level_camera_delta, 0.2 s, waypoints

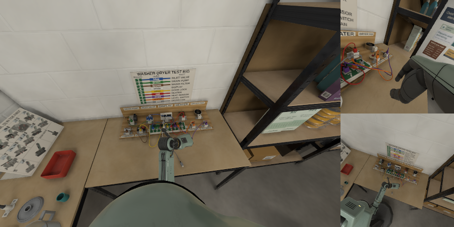R 97 734 424, 4 95 30, 94 -13 31, 14, tips 20 32 148, 20 79 150, 8 52 90, -13 48 80. Base. Head -17 46. Camera 1667, 0 72 70, 100 0 0

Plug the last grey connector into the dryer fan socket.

R493529400461489496501t500499500i500500500m500500500r500500500 B500500500 E501503
